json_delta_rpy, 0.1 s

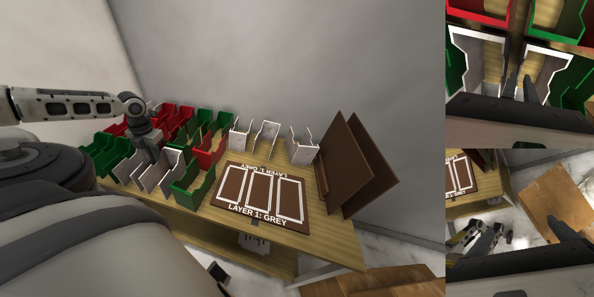R 267 -363 289, 37 14 -92, 36 -93 0, 110. L 252 491 119, 0 0 -100, 34 -94 0, 16. Base. Head 38 43. Camera 105 51 522, 58 45 -68, 62 -79 0

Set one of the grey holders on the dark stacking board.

{"left": {"position": {"x": 0.0, "y": 0.1, "z": -11.1}}}
